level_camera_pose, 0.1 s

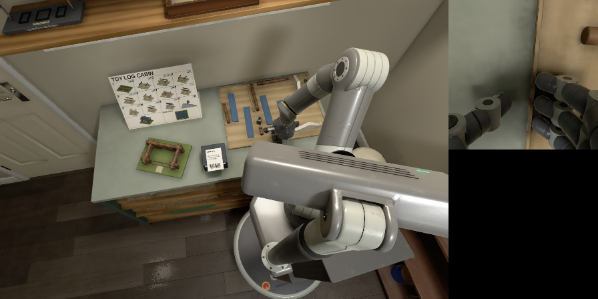R 209 1105 594, 0 100 0, -15 0 99, 26, tips 0 -26 176, 30 23 178, 0 24 178, -30 23 177. Base. Camera 1137, -7 89 45, 100 7 0
R552776398500600500485500599026t500500500i500500500m500500500r500500500 B500500500

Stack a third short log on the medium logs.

R553776396500600500485500599026m500499500
